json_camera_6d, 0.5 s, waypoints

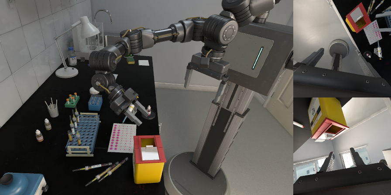R -17 79 707, 73 69 -2, 49 -50 72, 50. L 192 -23 636, -9 83 55, -71 -44 55, 110. Camera 705, 9 -83 -55
{"right": {"position": [-0.017, 0.079, 0.707], "rotation": [-0.483, 0.529, 0.698, 0.490, -0.497, 0.716], "gripper": 0.050}, "left": {"position": [0.192, -0.023, 0.636], "rotation": [-0.697, 0.347, -0.628, -0.712, -0.440, 0.547], "gripper": 0.110}}

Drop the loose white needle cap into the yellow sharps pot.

{"right": {"position": [-0.024, 0.061, 0.710], "rotation": [-0.484, 0.529, 0.697, 0.487, -0.499, 0.717], "gripper": 0.050}, "left": {"position": [0.192, -0.023, 0.636], "rotation": [-0.696, 0.347, -0.628, -0.712, -0.440, 0.547], "gripper": 0.110}}
